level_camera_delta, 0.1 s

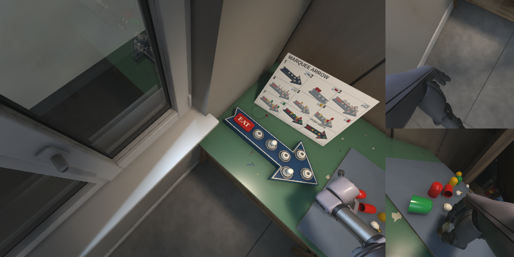R 634 884 -3, 0 100 0, 87 0 -49, 21, tips 15 29 124, 22 65 125, 5 65 125, -11 40 66, -27 38 60. L -158 1074 -440, 30 61 -73, 20 -79 -58, 96, tips 15 12 123, 26 -105 124, 5 -106 125, -16 -106 122, -40 -102 103. Base. Camera 1733, 0 93 36, 100 0 0

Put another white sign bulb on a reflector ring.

R500500500500500500482t501515495i499492497m500493497r500500498l500500498 L500500500500500500500t500500500i500500500m500500500 B500500500
